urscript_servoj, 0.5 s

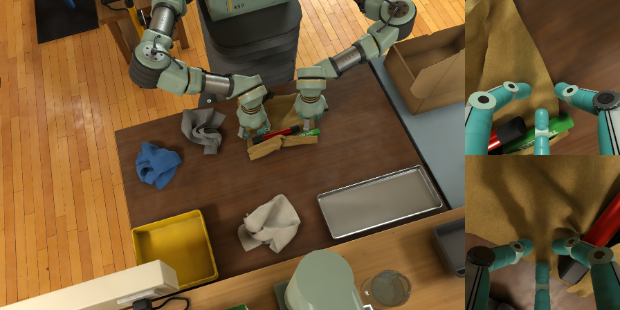R joints 105 25 -121 111 115 -73 102, 446 -105 815, 0 0 -100, 100 0 0, 27, tips 0 -22 146, 19 11 146, -19 11 146. L joints 93 22 -103 104 118 -98 22, 465 84 816, 0 8 -100, -1 100 8, 32, tips 0 24 146, 20 -12 147, -20 -13 147. Torso joints 280. Base. Camera 1037 -252 1953, -42 5 -91, 27 96 -7
servoj([1.8352, 0.4317, -2.1137, 1.9385, 2.0079, -1.2765, 1.7739]) # right
rq_move(207) # right
set_thumb([0.000, -0.022, 0.146]) # right
set_index([0.019, 0.011, 0.146]) # right
set_middle([-0.019, 0.011, 0.146]) # right
servoj([1.6168, 0.3921, -1.8032, 1.8130, 2.0670, -1.7182, 0.3856]) # left
rq_move(197) # left
set_thumb([0.000, 0.024, 0.146]) # left
set_index([0.020, -0.012, 0.147]) # left
set_middle([-0.020, -0.013, 0.147]) # left
set_torso([0.280])
set_base([0.000, 0.000, 0.0000])

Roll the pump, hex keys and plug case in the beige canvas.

servoj([1.8288, 0.4306, -2.1161, 1.9363, 2.0018, -1.2737, 1.7751]) # right
rq_move(199) # right
set_thumb([0.000, -0.023, 0.147]) # right
set_index([0.021, 0.012, 0.147]) # right
set_middle([-0.021, 0.012, 0.148]) # right
servoj([1.6148, 0.4315, -1.8083, 1.8306, 2.0603, -1.7209, 0.3658]) # left
rq_move(196) # left
set_thumb([0.000, 0.025, 0.146]) # left
set_index([0.021, -0.012, 0.146]) # left
set_middle([-0.021, -0.011, 0.147]) # left
set_base([0.000, 0.000, 0.0003])
